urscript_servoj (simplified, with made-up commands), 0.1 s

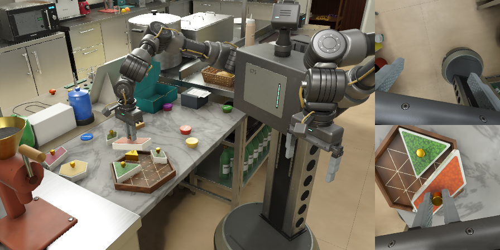R joints 115 15 -124 75 -70 31 -48, 619 -206 146, -1 0 -100, 26 -97 0, 17. L joints -15 139 24 109 -73 44 133, 420 441 313, 0 0 -100, 0 -100 0, 110. Torso joints 664. Base. Camera 1021 830 789, -47 -74 -48, -84 55 -2
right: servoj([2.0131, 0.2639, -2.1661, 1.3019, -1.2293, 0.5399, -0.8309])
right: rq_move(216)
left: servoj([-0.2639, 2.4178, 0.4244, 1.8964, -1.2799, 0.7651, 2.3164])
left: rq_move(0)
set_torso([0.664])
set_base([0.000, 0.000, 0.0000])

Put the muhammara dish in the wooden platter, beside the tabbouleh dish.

right: servoj([1.9455, 0.2571, -2.1575, 1.2760, -1.2072, 0.4894, -0.7552])
right: rq_move(255)
left: servoj([-0.2610, 2.4173, 0.4259, 1.9000, -1.2806, 0.7660, 2.3195])
set_base([0.000, 0.000, 0.0003])
